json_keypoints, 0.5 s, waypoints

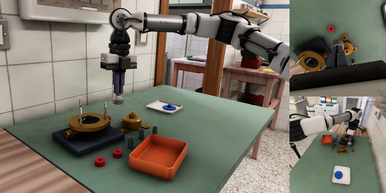R 800 61 981, 0 1 -100, -34 -94 -1, 5. Base. Camera 322 626 1183, 53 -80 -29, -83 -56 5
{"arm": {"points": [799.8, 60.5, 1100.9, 803.9, 72.9, 981.0, 795.5, 49.8, 980.8]}, "base": [0.0, 0.0, 0.000]}

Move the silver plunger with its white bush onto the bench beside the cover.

{"arm": {"points": [807.0, -17.7, 1032.8, 810.6, -7.5, 912.9, 802.4, -25.9, 912.8]}}
